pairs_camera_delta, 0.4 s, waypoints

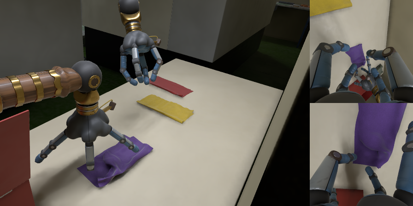R -205 175 758, -10 86 50, 26 51 -82, 44, tips 0 -32 179, 146 0 157, 0 32 179, -146 0 157. L -43 -90 903, 20 98 -1, 97 -20 -13, 49, tips 0 35 179, 60 0 179, 0 -34 179, -60 0 179. Base. Camera 598, 9 -86 -50

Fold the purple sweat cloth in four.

R: position x=-3 y=+17 z=+7 thumb thumb_x=+0 thumb_y=+0 thumb_z=+0 index index_x=+0 index_y=+0 index_z=+0 middle middle_x=+0 middle_y=+0 middle_z=+0 ring ring_x=+0 ring_y=+0 ring_z=+0 | L: position x=+0 y=+0 z=+0 grip=+1 thumb thumb_x=+0 thumb_y=+0 thumb_z=+0 index index_x=+0 index_y=+0 index_z=+0 middle middle_x=+0 middle_y=+0 middle_z=+0 ring ring_x=-1 ring_y=+0 ring_z=+0
